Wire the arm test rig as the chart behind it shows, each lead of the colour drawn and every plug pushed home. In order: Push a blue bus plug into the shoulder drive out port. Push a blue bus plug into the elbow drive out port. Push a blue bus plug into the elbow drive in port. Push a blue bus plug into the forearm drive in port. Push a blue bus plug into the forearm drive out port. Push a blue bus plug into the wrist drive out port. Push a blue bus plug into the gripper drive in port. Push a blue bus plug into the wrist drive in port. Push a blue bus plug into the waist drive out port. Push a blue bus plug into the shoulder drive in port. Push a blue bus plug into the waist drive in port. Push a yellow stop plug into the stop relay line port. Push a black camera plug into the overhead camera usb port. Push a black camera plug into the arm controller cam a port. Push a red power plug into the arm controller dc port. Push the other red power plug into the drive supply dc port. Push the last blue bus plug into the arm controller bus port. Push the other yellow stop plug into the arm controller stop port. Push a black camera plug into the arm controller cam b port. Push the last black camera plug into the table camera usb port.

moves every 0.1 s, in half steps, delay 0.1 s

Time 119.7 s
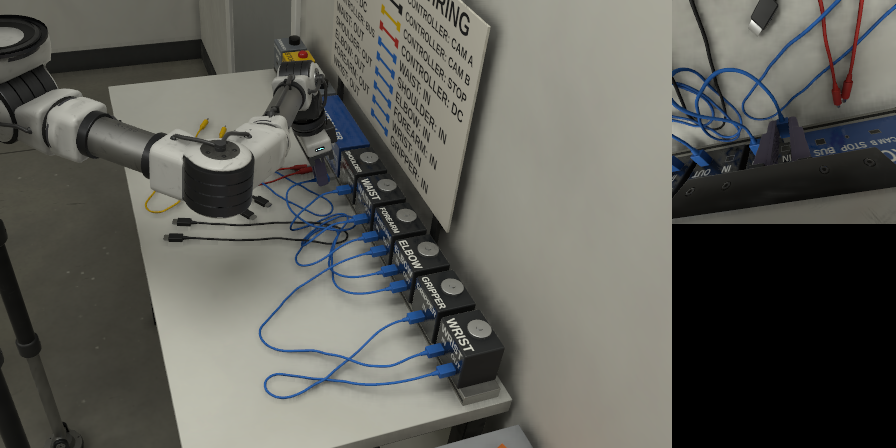C540 R504715544521597507467500595015e468648453

hold
R512498496
R523498493500502500500
R526498495
R521500501
R517500506
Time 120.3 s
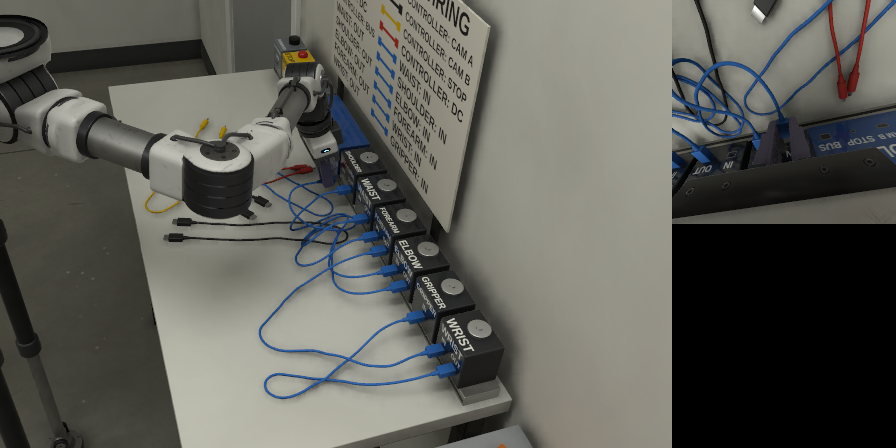C540 R508714543521598507468500595015e468648453

R519500507
R524502508
R524502508
R520502505
hold
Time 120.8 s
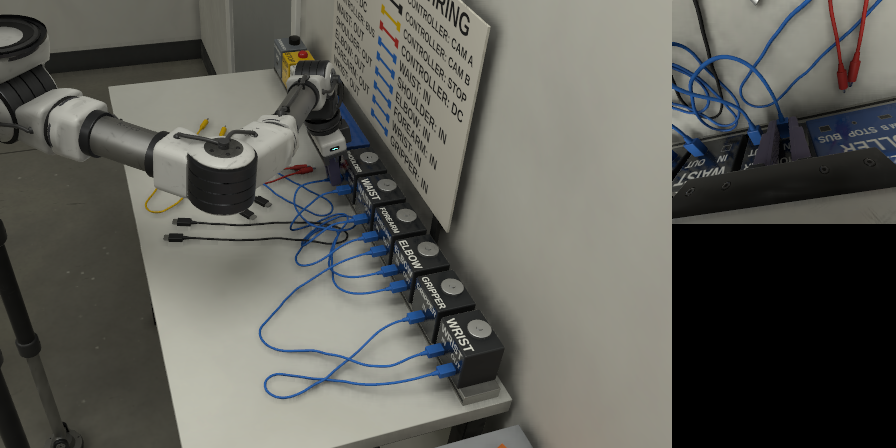C540 R511714545520598507468500595015e469649456

hold
R506500499
R499500497e501492494
hold
R499498497
hold
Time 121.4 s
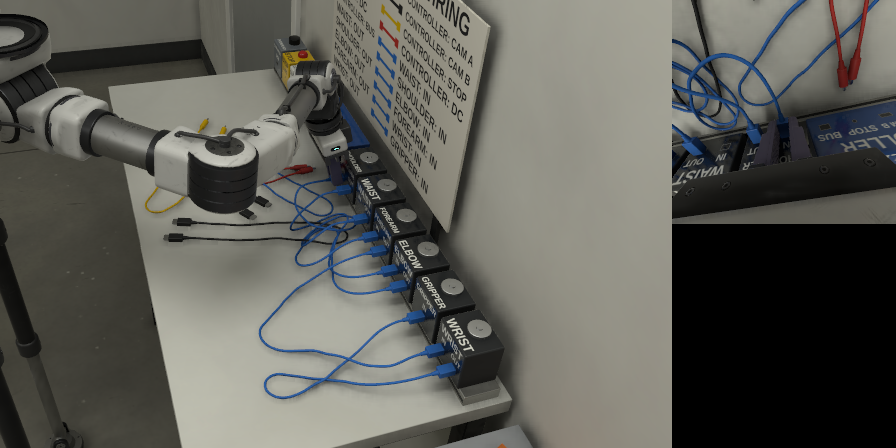C540 R511714545521598507468500595015e469648455

hold
R498498499498500499515
hold
hold
hold
hold
